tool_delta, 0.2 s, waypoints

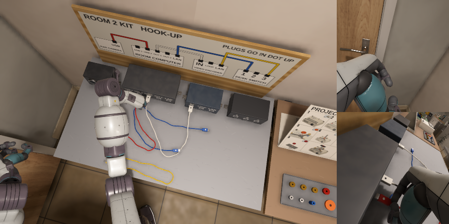R -169 1127 373, -10 99 7, 95 11 -30, 0, tips 24 48 134, 28 66 136, 9 56 79. L -594 887 125, 9 69 71, 99 0 -12, 14, tips 24 -34 134, 26 -82 136, 9 -55 93. Base. Camera 1160, 0 96 28, 100 0 0

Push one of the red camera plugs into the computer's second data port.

R504498499501501499500t502515492i503486491m500500500 L500500500500500500499t500501499i500500500m500500500 B500500500
